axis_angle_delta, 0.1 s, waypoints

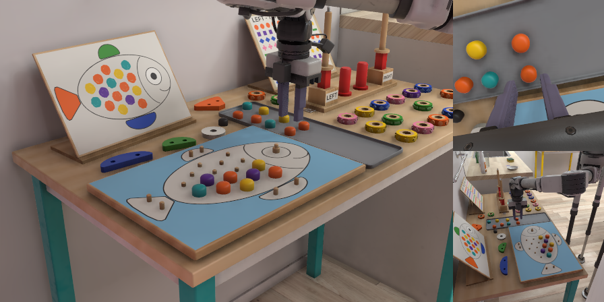R 619 -187 823, 1 0 -100, -94 34 -1, 31. Base. Camera 254 838 1200, 41 -82 -40, -89 -45 -1

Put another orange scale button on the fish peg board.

position: -0.1 0.1 -2.6; rotation: 0.82 0.34 0.46 0.3
base: 0.0 0.0 0.0
